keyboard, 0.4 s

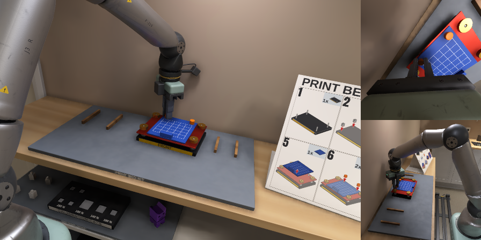R -12 347 697, 0 100 0, 47 0 -88, 15. Camera 1261, 4 46 88, 100 -9 0

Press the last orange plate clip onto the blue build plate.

> d1 r1 z16
